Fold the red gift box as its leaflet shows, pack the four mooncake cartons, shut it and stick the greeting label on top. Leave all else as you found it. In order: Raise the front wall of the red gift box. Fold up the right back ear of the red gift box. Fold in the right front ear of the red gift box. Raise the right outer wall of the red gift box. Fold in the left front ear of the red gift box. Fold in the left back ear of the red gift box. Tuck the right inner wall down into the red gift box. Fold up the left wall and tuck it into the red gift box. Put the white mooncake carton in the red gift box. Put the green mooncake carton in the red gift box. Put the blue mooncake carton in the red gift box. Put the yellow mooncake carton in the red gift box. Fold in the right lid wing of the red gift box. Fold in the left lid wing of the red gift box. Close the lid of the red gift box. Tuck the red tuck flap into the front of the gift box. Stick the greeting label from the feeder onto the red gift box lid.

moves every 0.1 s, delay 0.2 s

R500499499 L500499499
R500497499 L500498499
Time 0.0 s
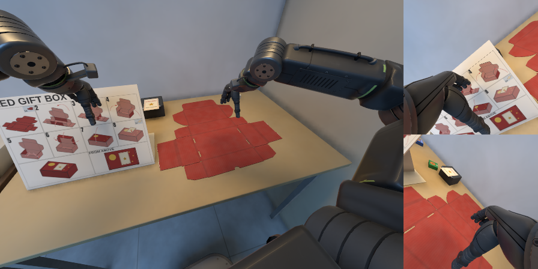C543 R524566357500600500461500592081t513490603i518589604m503590605r489590602l476588586e601532302 L423555334500600500539500408081t513510603i518411604m503410605r489410602l476412586e394510245 E477543

R500492499e499493501 L500493499e500494501
R500485499e499485501 L500485498e500486501
R499477498e499477501 L499477498e500478501
R499470498e499472501 L499470498e500473500
R500465498e498469501 L499465498e501471501
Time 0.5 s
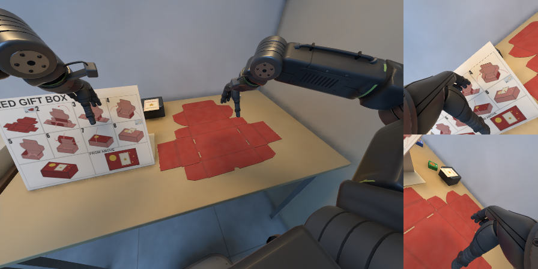C543 R524566357500600500461500592081t513490603i518589604m503590605r489590602l476588586e601531302 L423555334500600500539500408081t513510603i518411604m503410605r489410602l476412586e394509245 E477543

R500466499e499469501 L500466499e501471501
R500469499e499470501 L500469499e501472501
R500471499e499471501 L500471499e501473501
R500472499e499472501 L500472499e500473501
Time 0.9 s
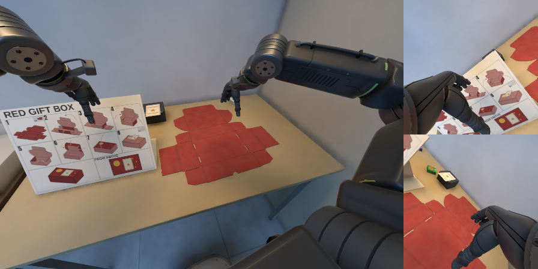C543 R524565357500600500461500592081t513490603i518589604m503590605r489590602l476588586e601532302 L423554333500600500539500408081t513510603i518411604m503410605r489410602l476412586e394510245 E477543

R500472499e499472501 L500472499e500473501
R499471498e499472501 L500472499e500473501
R499472498e499472501 L500473498e500473501
R499472498e499472501 L499472498e500473501
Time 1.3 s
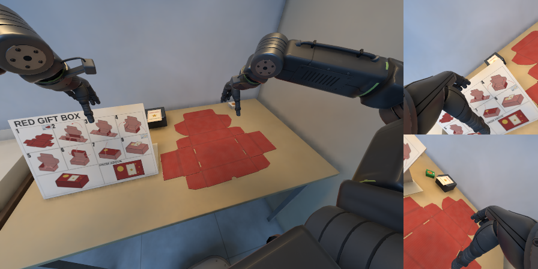C543 R524565357500600500461500592081t513490603i518589604m503590605r489590602l476588586e600532302 L423553334500600500539500408081t513510603i518411604m503410605r489410602l476412586e394510245 E477543

R500472499e499472501 L499472498e500473501
R500473499e499472501 L499473499e500473501
R500477499e500473501 L500478499e499474502
R500485499e500480501 L500485499e499481502
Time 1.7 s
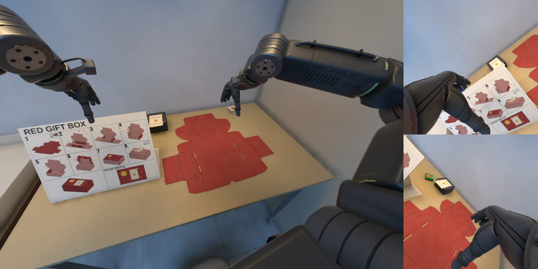C543 R524565357500600500461500592081t513490603i518589604m503590605r489590602l476588586e600532302 L423553333500600500539500408081t513510603i518411604m503410605r489410602l476412586e394510245 E477543

hold
hold
hold
hold
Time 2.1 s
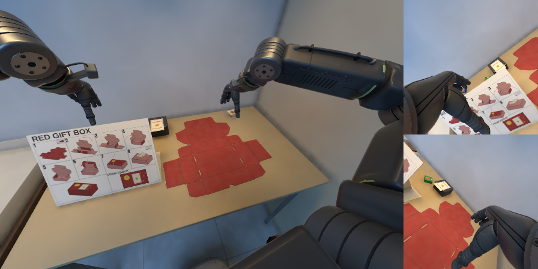C543 R524567357500600500461500592081t513490603i518589604m503590605r489590602l476588586e601533302 L423555334500600500539500408081t513510603i518411604m503410605r489410602l476412586e394511245 E477543

hold
R498499498501499499500
R495502498501498499500
R492505498501496498500e494502507
R488509497501494497500e492505510
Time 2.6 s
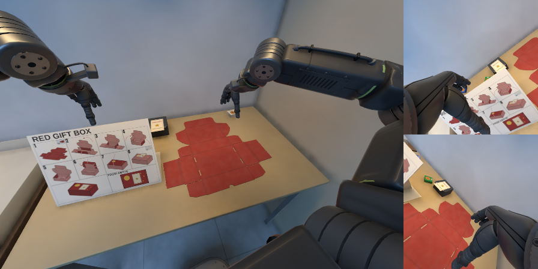C543 R524567357500600500461500592081t513490603i518589604m503590605r489590602l476588586e601532302 L423555334500600500539500408081t513510603i518411604m503410605r489410602l476412586e394511245 E477543

R484512497502491496500e490507513
R480515496502489495500e488508515
R476518494503487495500e486510517
R471522492503486495500e484515520
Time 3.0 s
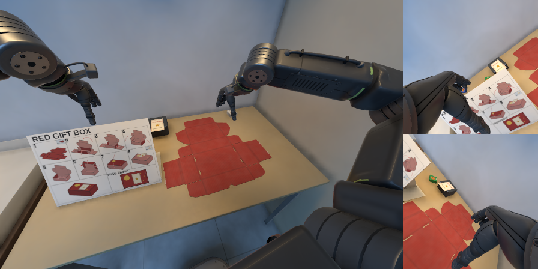C543 R520570357504600502454500589081t513490603i518589604m503590605r489590602l476588586e599533304 L423555334500600500539500408081t513510603i518411604m503410605r489410602l476412586e394510245 E477543

R468525490503484496500e483520521
R465528488503483497500e482526522
R463531485503481499500e481532521
R462532483502481500500e481537520
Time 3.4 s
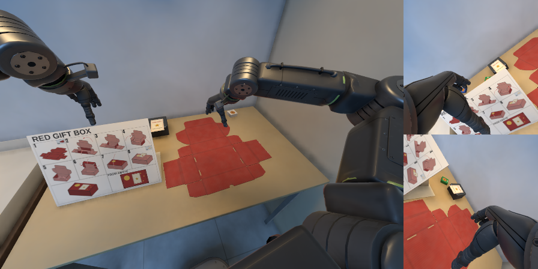C543 R511577355509599506440501580081t513490603i518589604m503590605r489590602l476588586e594537310 L423555334500600500539500408081t513510603i518411604m503410605r489410602l476412586e394510245 E477543

R461533480502481502500e481542518
R462533478501482504500e482548514 Le500501501
R464533476501483507500e484554509
R468532476500485508500e485559504
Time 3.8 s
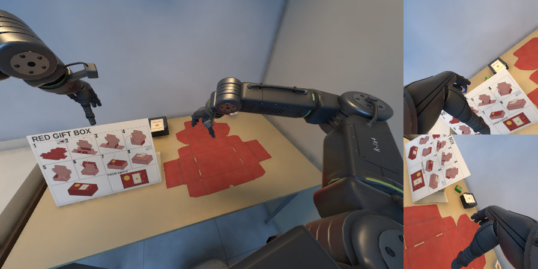C543 R498588350508599510425499566081t513490603i518589604m503590605r489590602l476588586e588548317 L423555333500600500539500408081t513510603i518411604m503410605r489410602l476412586e394510245 E477543

R472531477500487510500e489563497
R478530479500490511500e491563490
R485529481500494511500e496565482
R492528485500497511500e498564475
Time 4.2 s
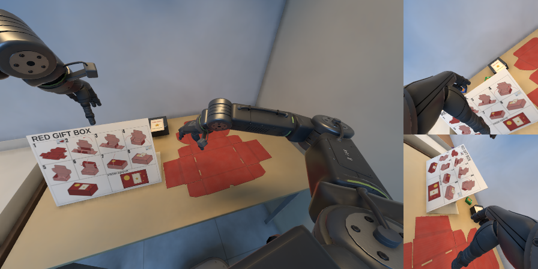C543 R487598343497599511415492552081t513490603i518589604m503590605r489590602l476588586e583566319 L423555333500600500539500408081t513510603i518411604m503410605r489410602l476412586e394510245 E477543

R499528488500501510500e501561469
R506528492499504509500e503557464
R513528495499506507500e506551460
R520529498500508506500e508546456
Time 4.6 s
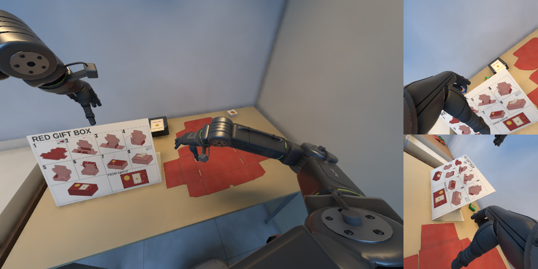C543 R484607338485598511415482549081t513490603i518589604m503590605r489590602l476588586e582587312 L423555333500600500539500408081t513510603i518411604m503410605r489410602l476412586e394510245 E477543

R525529500500509504500e509539455
R529529500500510502500e509533455
R531527500500511500500e509527456
R532526499500511498500e509521459
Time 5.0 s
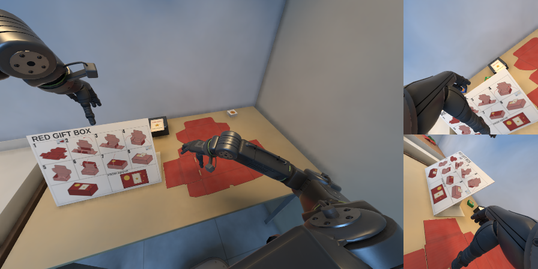C543 R490616338479597511421476556081t513490603i518589604m503590605r489590602l476588586e585602299 L423555334500600500539500408081t513510603i518411604m503410605r489410602l476412586e394510245 E477543

R531523499500510497500e508516463
R528520499500508497500e507512469
R524517498500507497500e505509474
R519513498500505497500e504506481
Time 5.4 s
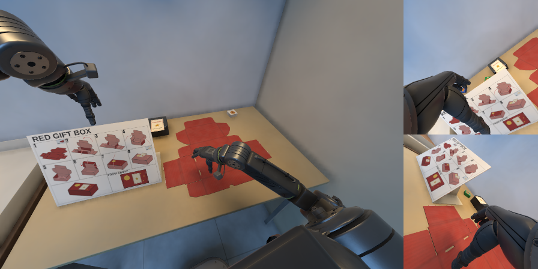C543 R500625338481597513427477565081t513490603i518589604m503590605r489590602l476588586e588610285 L423555334500600500539500408081t513510603i518411604m503410605r489410602l476412586e394511245 E477543

R513508498500504498500
hold
hold
hold
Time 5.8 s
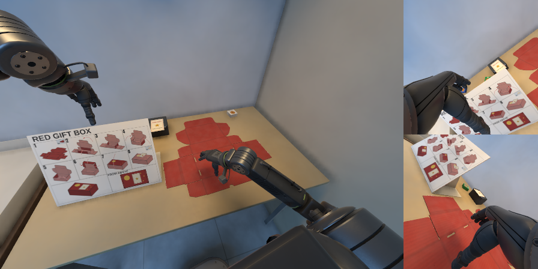C543 R506629338485598514431479569081t513490603i518589604m503590605r489590602l476588586e590612278 L423555334500600500539500408081t513510603i518411604m503410605r489410602l476412586e394511245 E477543

hold
hold
hold
R500499498
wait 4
R500499499 L502502499500501500500
L506507499499503499500
L511515499498506498500e494514508
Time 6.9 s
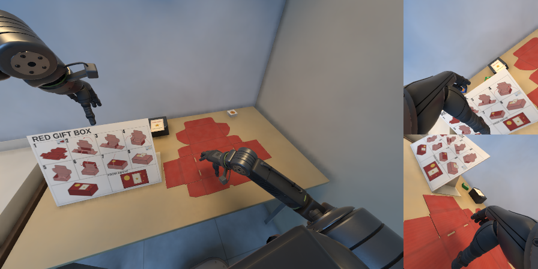C543 R507629338485598514431479569081t513490603i518589604m503590605r489590602l476588586e590612277 L423555334500600500539500408081t513510603i518411604m503410605r489410602l476412586e394511245 E477543

L516522498498509498500e491522511
L521529497497512497500e487531513
L525534496497515495500e486538515
L528538494498517494500e484546515
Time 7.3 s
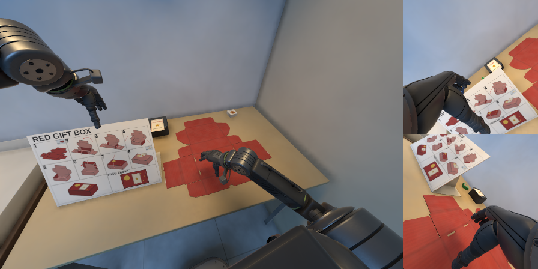C543 R507629338485598514431479569081t513490603i518589604m503590605r489590602l476588586e590612277 L426559334501600498534498406081t513510603i518411604m503410605r489410602l476412586e393514247 E477543

L529540492499518493500e483554513
L529540489500518492500e483561510
L527539487502518490500e484568506
L523537485504516490500e485573500
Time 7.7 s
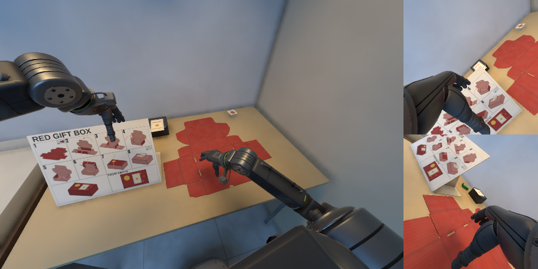C543 R507629338485598514431479569081t513490603i518589604m503590605r489590602l476588586e590612277 L435571332506600495516494402081t513510603i518411604m503410605r489410602l476412586e388527252 E477543

Re499499499 L517534483505514490500e487575492
L510532481507511490500e490575485
L502530480508508491500e492575476
L493528479509505493500e495572469
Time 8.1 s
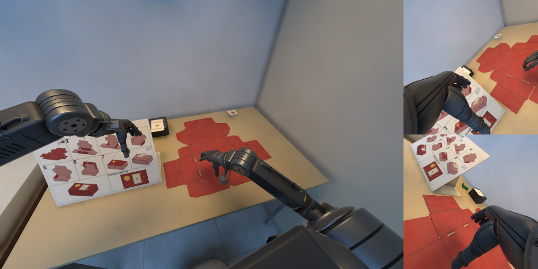C543 R507629338485598514431479569081t513490603i518589604m503590605r489590602l476588586e590612277 L443584328515599495497496400081t513510603i518411604m503410605r489410602l476412586e383550253 E477543

L485526478510502495500e498568461
L477526477510499498500e500562455
L472526475509497500500e503554452
L468525473508495503500e504546449
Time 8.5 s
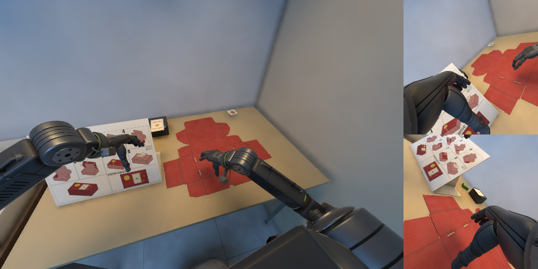C543 R507629338485598514431479569081t513490603i518589604m503590605r489590602l476588586e590612277 L443591323523597502489505401081t513510603i518411604m503410605r489410602l476412586e380573244 E477543

L466523471507494506500e506538448
L465521470505493508500e507530450
L466519470504493509500e507523452
L468517471503493510500e507517456
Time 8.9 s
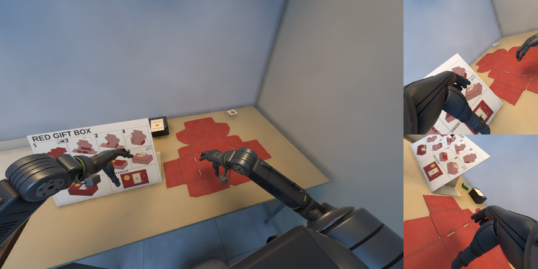C543 R507629338485598514431479569081t513490603i518589604m503590605r489590602l476588586e590612277 L433600315522597514493516402081t513510603i518411604m503410605r489410602l476412586e381589227 E477543

L471514473502494510500e506512461
L475511476501495510500e505507467
L480509480500496509500e504504474
L485506484500497507500e504503480
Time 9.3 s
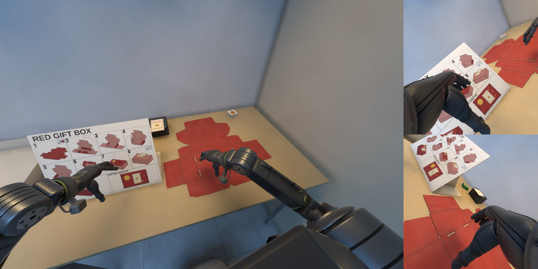C543 R507629338485598514431479569081t513490603i518589604m503590605r489590602l476588586e590612277 L422606306511597520499520402081t513510603i518411604m503410605r489410602l476412586e383596212 E477543

L490504488500498506500e503502487
L494502493
L497500496500499502500
hold
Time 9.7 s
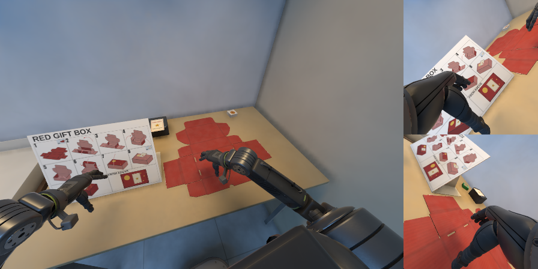C543 R507629338485598514431479569081t513490603i518589604m503590605r489590602l476588586e590612277 L415609300502598521501521402081t513510603i518411604m503410605r489410602l476412586e385597204 E477543

hold
L501500499
hold
B500499499
B503491493
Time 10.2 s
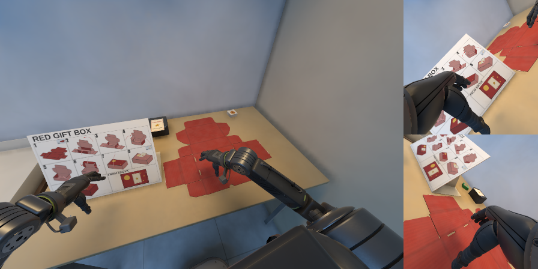C543 R507629338485598514431479569081t513490603i518589604m503590605r489590602l476588586e590612277 L414609299500598521502521402081t513510603i518411604m503410605r489410602l476412586e385597203 E477543

B509477483
R503501502500500500500 B513463473
B515455467
B516455467
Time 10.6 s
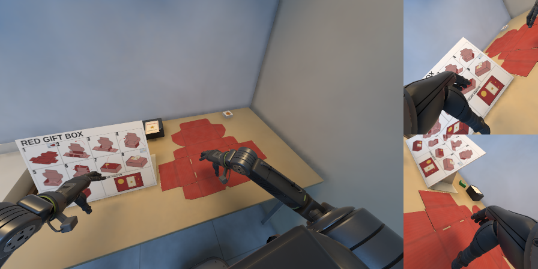C543 R508628339486598515431479569081t513490603i518589604m503590605r489590602l476588586e590612279 L415609300500598521502521402081t513510603i518411604m503410605r489410602l476412586e385597203 E477543

B513463472
B508477482
hold
R496497495
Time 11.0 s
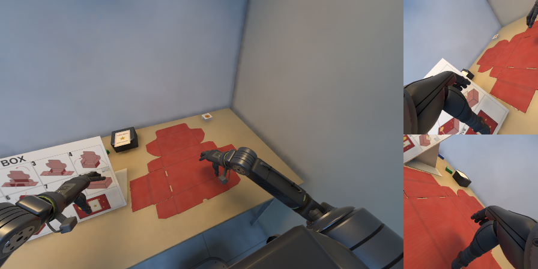C543 R506629337485598514431479569081t513490603i518589604m503590605r489590602l476588586e587612275 L414609299499598520502520402081t513510603i518411604m503410605r489410602l476412586e382596199 E477543

hold
hold
hold
hold
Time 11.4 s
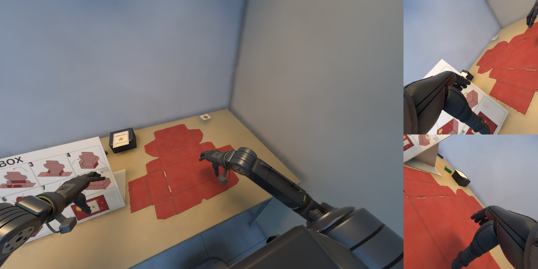C543 R507628338486598515431479569081t513490603i518589604m503590605r489590602l476588586e591612278 L415609300500598521502521402081t513510603i518411604m503410605r489410602l476412586e386596204 E477543

hold
hold
hold
hold
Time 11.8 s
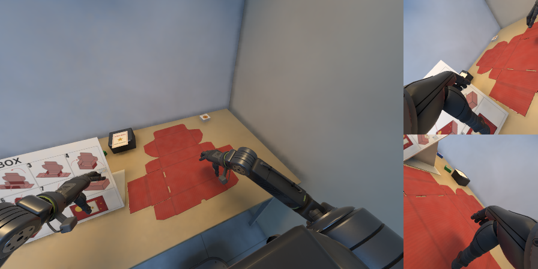C543 R507629338485598515431479569081t513490603i518589604m503590605r489590602l476588586e590612277 L415609299500598521502521402081t513510603i518411604m503410605r489410602l476412586e385597203 E477543

hold
hold
Ri499500500m500489500r500496501
Ri497500500m500467492r500476499l501487505
Ri496500500m501452473r501449481l504461502
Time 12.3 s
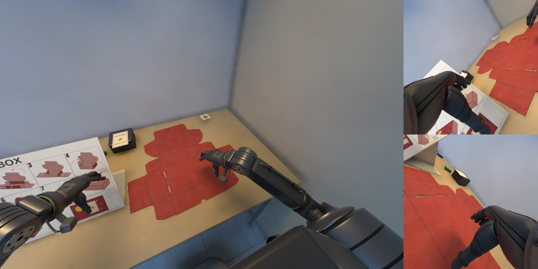C543 R507629338485598515431479569081t513490603i518589604m503590605r489590602l476588586e590612277 L415609299500598521502521402081t513510603i518411604m503410605r489410602l476412586e385597203 E477543

Ri496500500m502460461r502450459l506447481
Rm502480466r503470456l504460462
Rl503483464
Rr500500490l501498482
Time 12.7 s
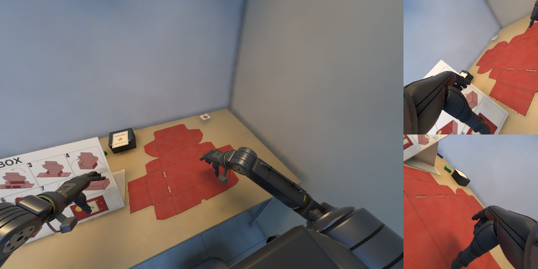C543 R507629338485598515431479569063t513490603i514589604m504542581r490541585l479549587e590612277 L415609299500598521502521402081t513510603i518411604m503410605r489410602l476412586e385597203 E477543

Rr500501497l500500494
R502501497t500504501i500495501l500501497 L506502504499502500500
R506504492500501500500t500508500i500490497r500500499l500501498 L520508517498506501500e501506527
R510507488500503500500t500511496i500488491 L533514530496510501500e501505546
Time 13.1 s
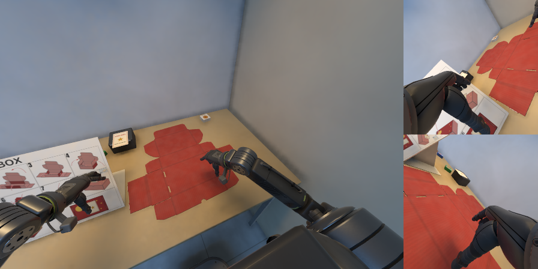C543 R507629338485598515431479569060t513489603i513588604m505537563r492534557l482532552e590612277 L415609299500598521502521402081t513510603i518411604m503410605r489410602l476412586e385597203 E477543

R513509485500503500500t500513490i500491489 L543518538495513502500e503504557
R514509484500504500500t500512487i500492488 L546520541494514502500e508504561
R514510483500504500500t500508491i500497494 L548520541494515502500e513503562
R514510482500504500500t500504495i500496497 L548520542495515502500e516501561
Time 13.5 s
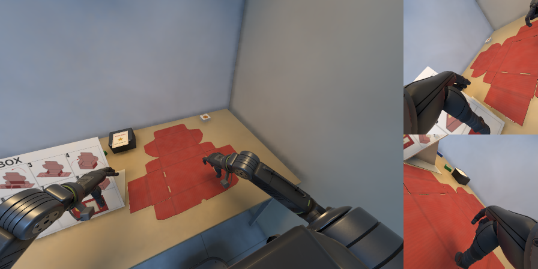C543 R509630335486598515433479571041t513502600i513573598m505537563r492534556l482533550e592612273 L423613307500599517493517402081t513510603i518411604m503410605r489410602l476412586e385599215 E477543

R514510482500503500500t500501500m500500499 L548520542495515502500e521502559
R514510482500503500500t500506500i501493498m500500498r500500498l501500498 L548520542495515502500
R513510483500503500500t500501500i500499500m499500500r500501500l501500500 L548520542494515501500
R513510483500504500500t500500499i500501500r500500501 L549520542495515501500
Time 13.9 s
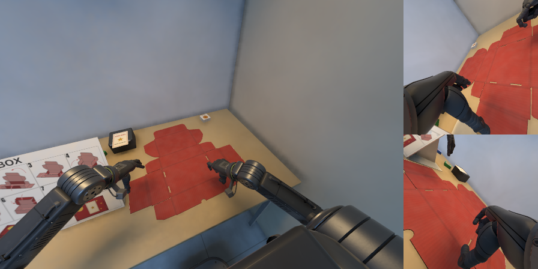C543 R514634330486598516436479574030t513510591i513568592m505537563r492534556l482533550e596611265 L438620321500599510476510403081t513510603i518411604m503410605r489410602l476412586e390600235 E477543

R513510483500504500500m500500501r500500501l500500501 L549520542495514501500
R514510482500504500500t500499499 L548520542495514502500
R514510482 L548520542495514502500
R514510482500503499500 L545523539495514502500
